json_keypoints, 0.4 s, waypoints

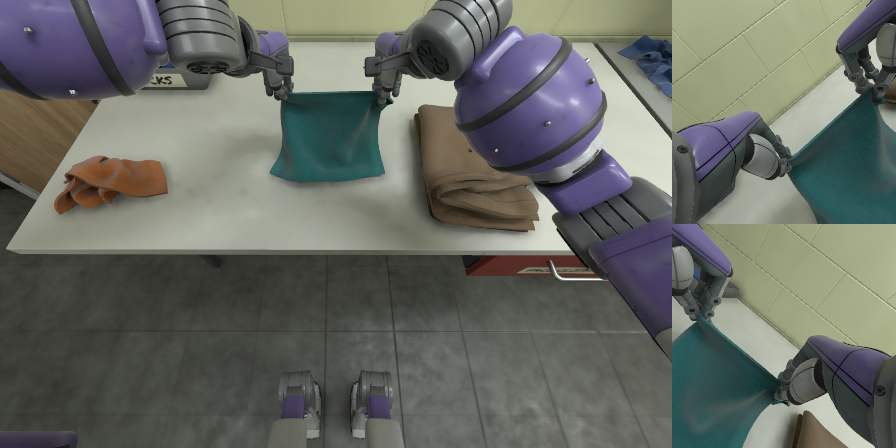R 593 -81 946, 21 3 -98, 96 17 21, 0, tips 15 39 126, 22 52 126, 5 51 125, -13 47 122. L 594 95 946, 20 -4 -98, -96 18 -21, 0, tips 15 -45 124, 23 -53 126, 4 -42 123, -13 -47 122. Base. Head 0 62. Camera 163 0 1252, 47 0 -88, 0 -100 0
{"right": {"points": [568.1, -85.6, 1063.3, 583.1, -83.1, 943.8, 602.4, -79.7, 948.0], "thumb": [14.7, 38.6, 125.6], "index": [21.7, 51.6, 126.1], "middle": [5.3, 50.7, 125.0], "ring": [-12.8, 47.4, 121.8]}, "left": {"points": [569.7, 100.3, 1063.5, 584.6, 97.2, 944.1, 603.8, 93.5, 948.2], "thumb": [14.8, -44.8, 123.7], "index": [22.7, -53.0, 126.5], "middle": [4.0, -42.2, 122.9], "ring": [-12.7, -47.2, 121.6]}, "base": [0.0, 0.0, 0.000], "head": [0.001, 1.083]}

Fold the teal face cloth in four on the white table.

{"right": {"points": [618.4, -85.2, 1032.4, 621.9, -84.8, 912.1, 641.5, -81.4, 914.3], "thumb": [20.3, 82.9, 100.9], "index": [17.8, 24.1, 112.0], "middle": [4.9, 38.3, 118.9], "ring": [-12.8, 47.3, 121.8]}, "left": {"points": [619.8, 98.9, 1032.9, 623.5, 98.3, 912.5, 643.0, 94.7, 914.8], "thumb": [20.8, -81.8, 100.4], "index": [17.3, -24.0, 111.4], "middle": [5.5, -35.9, 119.0], "ring": [-12.7, -47.1, 121.6]}, "base": [0.0, 0.2, 0.000]}
